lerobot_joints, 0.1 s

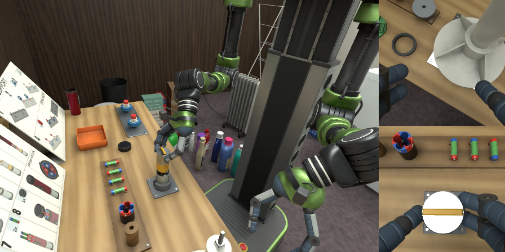R joints -18 -9 117 23 -66 106, 506 -79 146, 49 -12 -86, -19 -98 2, 33, tips 0 -25 145, 12 25 146, -12 25 147. L joints 22 -7 118 46 -90 74, 511 290 170, 52 8 -85, 16 -99 0, 69, tips 0 44 146, 12 -43 147, -12 -43 147. Torso joints 666. Base. Camera 826 335 573, -61 -60 -52, -74 67 8
{"right_j1.pos": -18.1, "right_j2.pos": -8.9, "right_j3.pos": 116.8, "right_j4.pos": 23.2, "right_j5.pos": -66.0, "right_j6.pos": 106.2, "right_grip.pos": 26, "right_thumb_x.pos": 0.0, "right_thumb_y.pos": -25.0, "right_thumb_z.pos": 145.1, "right_index_x.pos": 11.5, "right_index_y.pos": 24.9, "right_index_z.pos": 146.0, "right_middle_x.pos": -11.5, "right_middle_y.pos": 25.0, "right_middle_z.pos": 146.6, "left_j1.pos": 21.7, "left_j2.pos": -7.0, "left_j3.pos": 118.2, "left_j4.pos": 45.7, "left_j5.pos": -89.9, "left_j6.pos": 74.4, "left_grip.pos": 55, "left_thumb_x.pos": 0.0, "left_thumb_y.pos": 44.0, "left_thumb_z.pos": 145.7, "left_index_x.pos": 11.5, "left_index_y.pos": -42.6, "left_index_z.pos": 146.7, "left_middle_x.pos": -11.5, "left_middle_y.pos": -42.6, "left_middle_z.pos": 146.7, "t1.pos": 666.1, "forward.pos": 0.0, "left.pos": 0.0, "turn_left.pos": 0.0}

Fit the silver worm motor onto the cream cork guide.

{"right_j1.pos": -17.8, "right_j2.pos": -9.1, "right_j3.pos": 116.5, "right_j4.pos": 23.9, "right_j5.pos": -65.6, "right_j6.pos": 105.9, "right_grip.pos": 14, "right_thumb_x.pos": 0.0, "right_thumb_y.pos": -12.4, "right_thumb_z.pos": 141.2, "right_index_x.pos": 11.5, "right_index_y.pos": 16.2, "right_index_z.pos": 144.0, "right_middle_x.pos": -11.5, "right_middle_y.pos": 13.3, "right_middle_z.pos": 143.6, "left_j1.pos": 21.7, "left_j2.pos": -7.0, "left_j3.pos": 118.2, "left_j4.pos": 45.7, "left_j5.pos": -89.9, "left_j6.pos": 74.4, "left_grip.pos": 55, "left_thumb_x.pos": 0.0, "left_thumb_y.pos": 44.3, "left_thumb_z.pos": 145.7, "left_index_x.pos": 11.5, "left_index_y.pos": -42.9, "left_index_z.pos": 146.7, "left_middle_x.pos": -11.5, "left_middle_y.pos": -42.9, "left_middle_z.pos": 146.7, "t1.pos": 666.1, "forward.pos": 0.0, "left.pos": 0.0, "turn_left.pos": 0.0}
